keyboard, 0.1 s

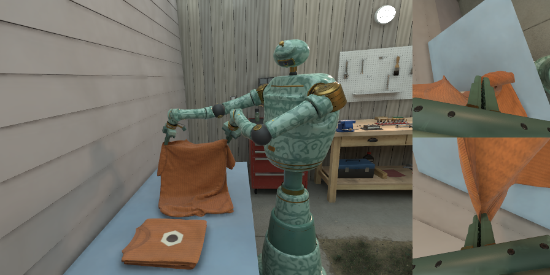R -293 376 1365, -42 88 21, 35 37 -86, 2. L 110 376 1309, -23 82 52, 67 52 -53, 3. Base. Camera 723, -2 25 97, 100 7 0

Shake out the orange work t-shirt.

R> a1 w1 i4 x2 L> w1 x3
